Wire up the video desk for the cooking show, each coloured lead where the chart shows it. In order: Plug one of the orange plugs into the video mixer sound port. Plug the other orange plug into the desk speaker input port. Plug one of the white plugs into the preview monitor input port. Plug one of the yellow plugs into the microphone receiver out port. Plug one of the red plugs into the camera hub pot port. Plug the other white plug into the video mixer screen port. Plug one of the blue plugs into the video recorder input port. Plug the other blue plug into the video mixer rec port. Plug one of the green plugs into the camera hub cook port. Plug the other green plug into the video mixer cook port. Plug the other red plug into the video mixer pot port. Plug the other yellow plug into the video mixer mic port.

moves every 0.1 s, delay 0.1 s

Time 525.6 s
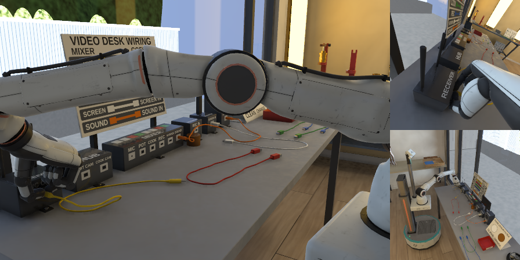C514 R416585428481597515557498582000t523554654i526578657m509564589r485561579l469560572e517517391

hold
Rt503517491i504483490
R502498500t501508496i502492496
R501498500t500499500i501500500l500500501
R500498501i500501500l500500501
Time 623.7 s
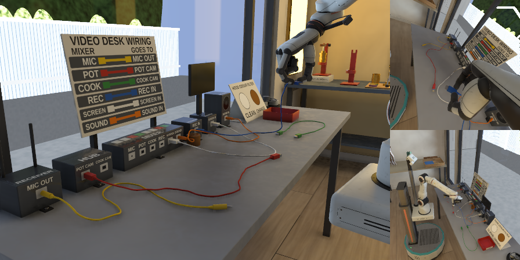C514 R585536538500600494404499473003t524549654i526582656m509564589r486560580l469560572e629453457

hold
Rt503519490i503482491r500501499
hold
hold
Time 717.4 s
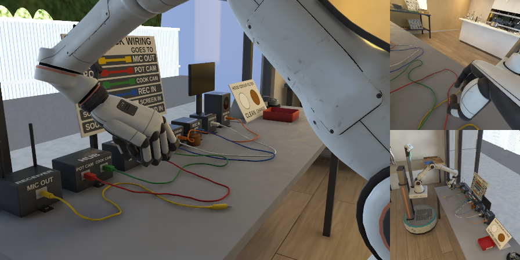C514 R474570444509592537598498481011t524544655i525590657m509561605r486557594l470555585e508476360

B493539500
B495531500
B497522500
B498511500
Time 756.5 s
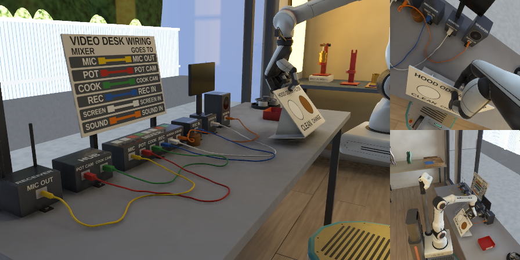C514 R597551591545581463438559552000t524554654i527573656m509564589r485561579l469559572e686451575

R501504501
R500504500
R500504500
R501504500
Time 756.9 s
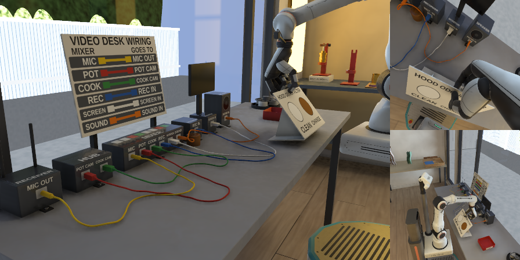C514 R597553591545581463438559552000t524554654i527573656m509564589r485561579l469559572e686451575

R502503500
R501503500
R501504501
R501504501
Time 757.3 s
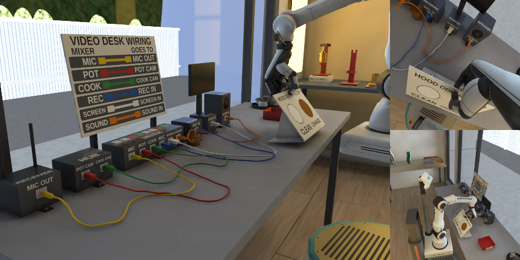C514 R597555591545581463438559552000t524554654i527573656m509564589r485561579l469559572e685451575

R501503501
R501499500
hold
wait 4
R496499500
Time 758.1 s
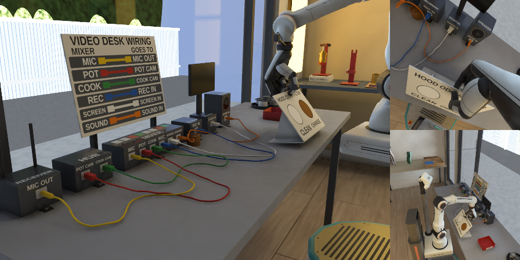C514 R597555591545581463438559552000t524554654i527573656m509564589r485561579l469559572e685451575

R491499500
R484500499
R480500498
R478500498
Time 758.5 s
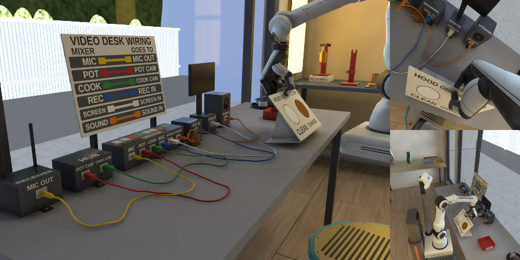C514 R592555590545581463438559552000t524554654i527573656m509564589r485561579l469559572e681452576

R478500499
R478500500
R478501501
R478500503
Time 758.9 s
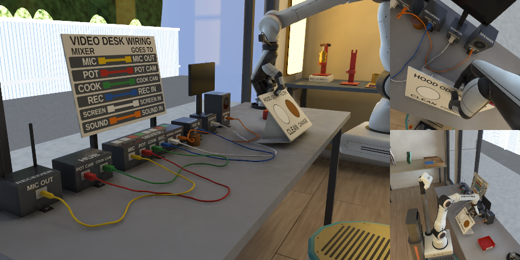C514 R582555590546581463438559552000t524554654i527573656m509564589r485561579l469559572e672453578

R479501505
R480502507
R480502509
R480502511
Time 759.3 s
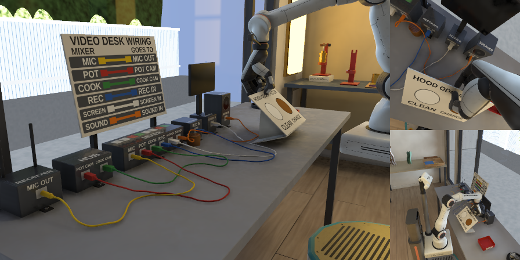C514 R572554593546580463439559552000t523554654i527573656m509564589r485561579l469559572e663456580

R481502512
R482501513i504482487
R483501514
R483500515
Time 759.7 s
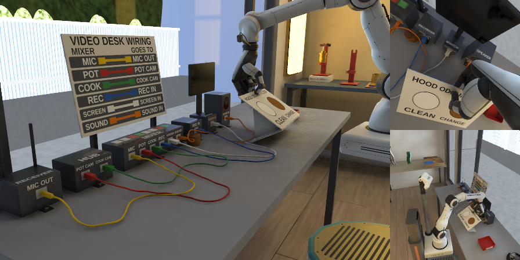C514 R563555598547580462439560552000t523553654i527574657m509564589r485561579l469559572e654460583

R483500515
R483500516
R483500516
R485500515
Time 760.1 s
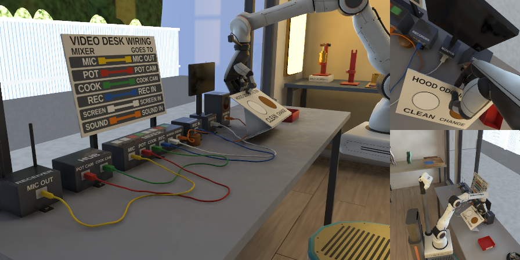C514 R555555604547580462439560552000t523553654i527574657m509564589r485561579l469559572e647464586

R487500512
R491500509
R494500508
R497499505
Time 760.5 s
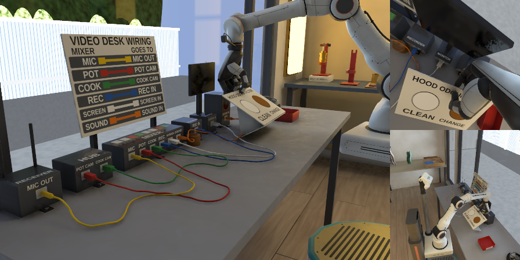C514 R550555608547580462439560552000t523553654i527574657m509564589r485561579l469559572e641469589

Rt504518492i504480485
hold
hold
R503498500501500503500
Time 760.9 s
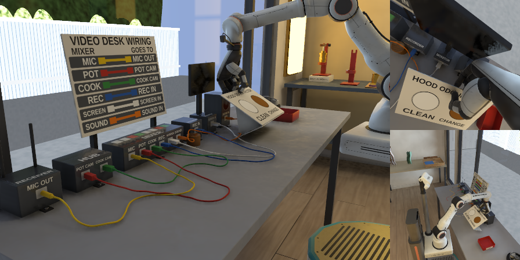C514 R549554609546580462439560552000t523553654i527574657m509564589r485561579l469559572e640470590

R504497499502500505500
R505496498502500505500
R506496498502500505500
R506497498502500505500
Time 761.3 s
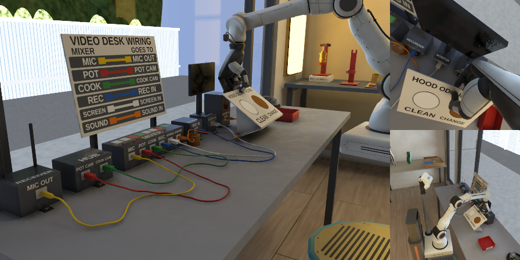C514 R550554609543583464437556554000t523553654i527574657m509564589r485561579l469559572e643467589

R505498498503500505500
R503499498
hold
R501499501500499501500
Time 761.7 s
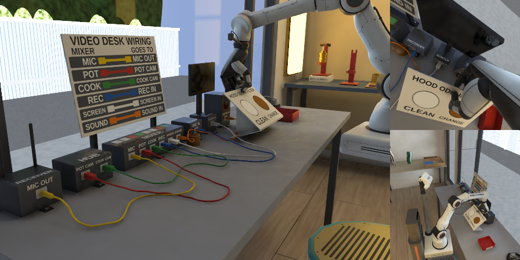C514 R551554608539586466435551556000t524553654i527573657m509564589r485561579l469559572e648464586

hold
hold
hold
hold
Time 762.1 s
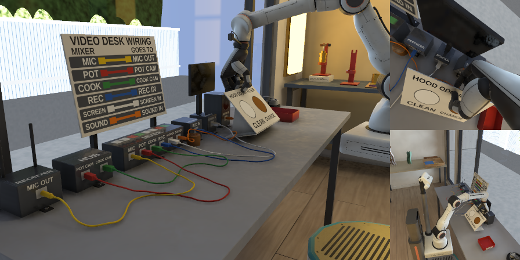C514 R551554608539586467434551555000t524554654i527572656m509564589r485561579l469559572e648464587

hold
hold
hold
hold
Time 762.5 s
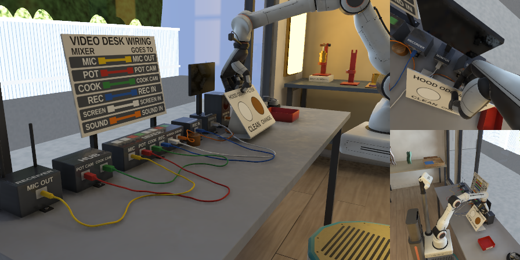C514 R551554608539586467434551555000t524554654i527572656m509564589r485561579l469559572e648463586

hold
R505499498501500502500
R508500496503500504500
R509500495504500505500
R508500495504500505500
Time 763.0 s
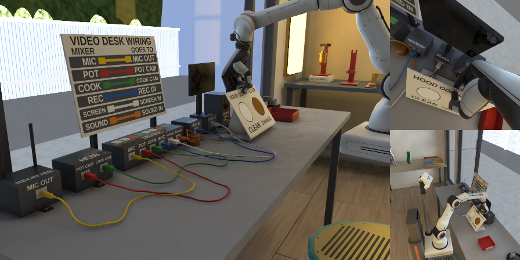C514 R553554607536588469432548556000t524554654i527572656m509564589r485561579l469559572e651462585

R507500497504500504500
R506500498503499503500
hold
R502499499
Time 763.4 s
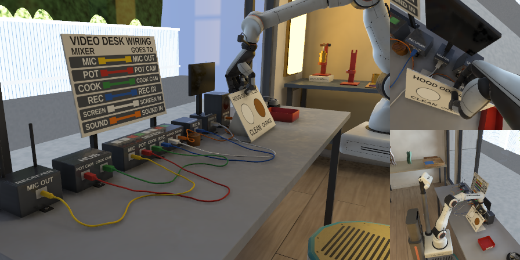C514 R555555606531591474429541558000t524554654i527572656m509564589r485561579l469559572e658458583

hold
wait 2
R501500501
R501501501
R501502500
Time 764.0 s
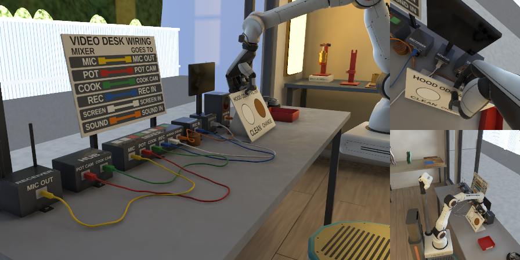C514 R555555606531591474429541558000t524554654i527572656m509564589r485561579l469559572e658458582

R502502500
R502503500
R501499500
hold
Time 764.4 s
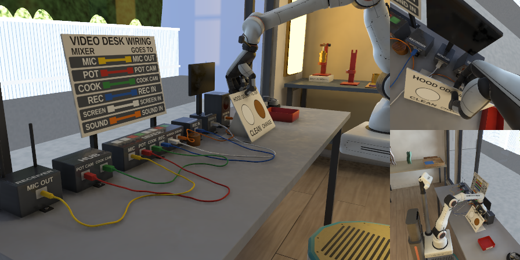C514 R555556606531591474429540558000t524554654i527572656m509564589r485561579l469559572e658458583

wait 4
R502499500t503511496i502489493
Rt500502499i500498499
Rt500499500i500501500
Rt500498500i500502500
Rt500498500i500502500
Rt500497500i500502500
Rt501492500i499510500m500498504r500498503l501498503
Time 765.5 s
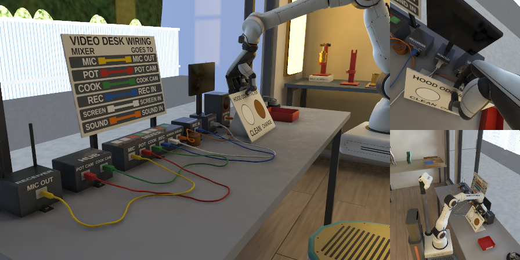C514 R555556606531591474429541558000t524551654i527575656m509564589r485561579l469559572e658458582

Rt500488500i498515500m500499508r500499505l500498505
Rt500492500i498513500m500499508r501496507l501496506
Rt500498500m500500509r500498508l501498507
Rm499499508r500499507l501500505
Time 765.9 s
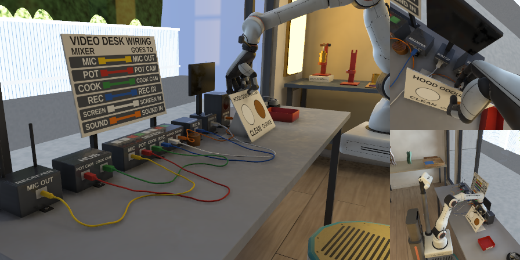C514 R555556606531591474429541558014t524541654i525590656m509562598r486558586l469556578e658458582

Rr500500506l500501504
Rm500500503r500500503l501500503
Rr500500502l500500502
Rm500501502l501500502
Rl500500501
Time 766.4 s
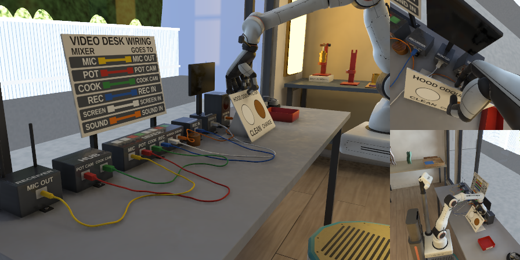C514 R555556606531591474429541558013t524542654i525591656m509562604r486557593l470556584e658458582

hold
R501498500500501501500
R500494501m500500502
R498489502500502501500
R495484504500503501500m500501500
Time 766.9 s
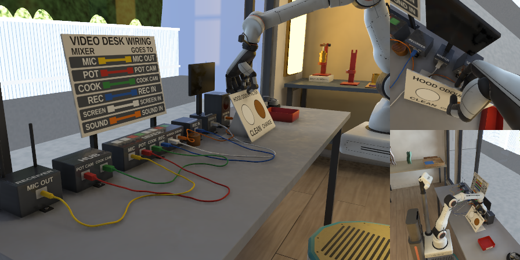C514 R555555606530592474430540559013t524542654i525591656m509562606r486557594l469556584e658458582

R492480506500503501500m500500499
R491476507500504501500
R492471506500505502500
R498466502499506502500
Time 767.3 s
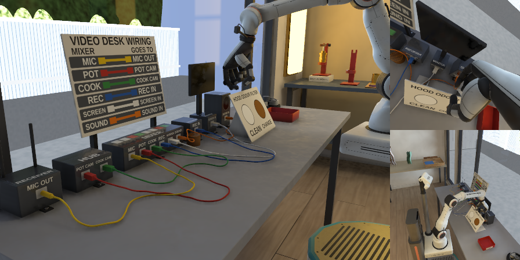C514 R550546608527592472433539563013t524542654i525591656m509562605r486557594l469556584e657459583

R506466498499506502500
R517472492500505502500
R525478487500505502500
R530482485499506502500
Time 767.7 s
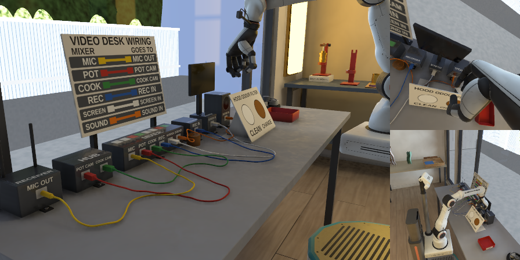C514 R554533606521593469437537568013t524542654i525591656m509562605r486557594l469556584e662456581

R530484485499506502500
R531486484499505501500
R532488484500505501500
R533492484500505501500
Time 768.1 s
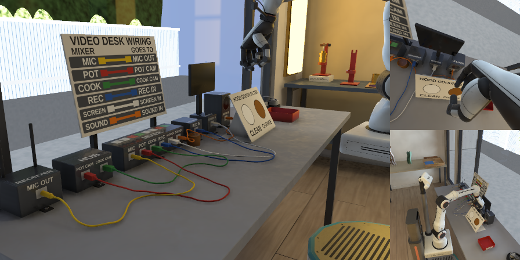C514 R567527599514593467442535573013t524542654i525591656m509562605r486557594l469556584e678452577

R534494484499505501500
R533496484499506501500
R532497485499505500500
R529498486499504500500
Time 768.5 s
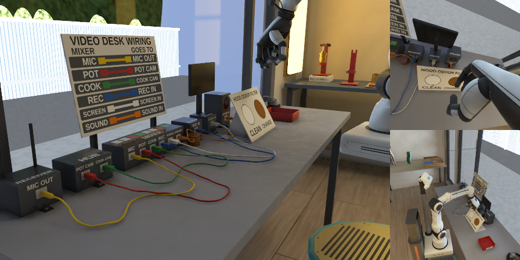C514 R580525592508593465448534578013t524542654i525591656m509562605r486557594l469556584e695451573

R525498489500504500500
R520498491500503500500
R513499494
hold
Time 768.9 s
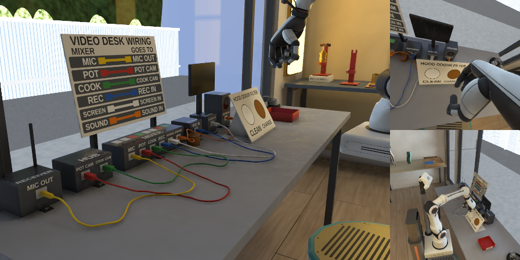C514 R590524587504593464452533581013t524542654i525591656m509562605r486557594l469556584e708453571

R501500500500500499500
hold
hold
hold
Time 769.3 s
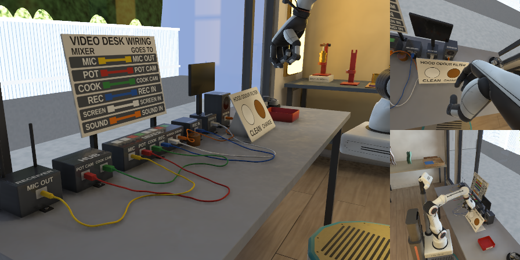C514 R590524587505593465452533581013t524542654i525591656m509562605r486557594l469556584e709453571

hold
hold
hold
hold
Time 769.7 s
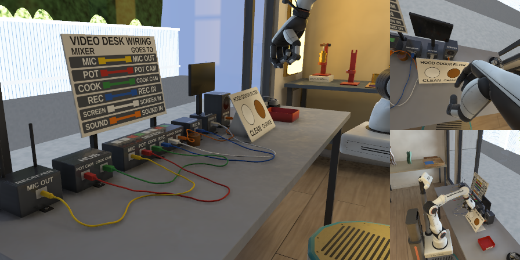C514 R590524587505593464452534581013t524542654i525591656m509562605r486557594l469556584e709453571

hold
hold
hold
hold
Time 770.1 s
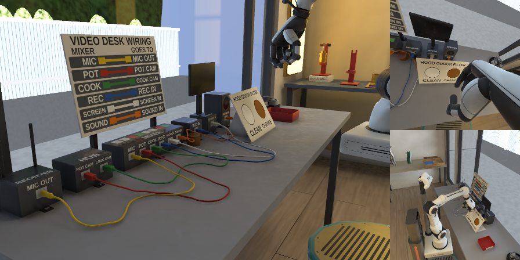C514 R590524587505593464452534581013t524542654i525591656m509562605r486557594l469556584e709453571

done
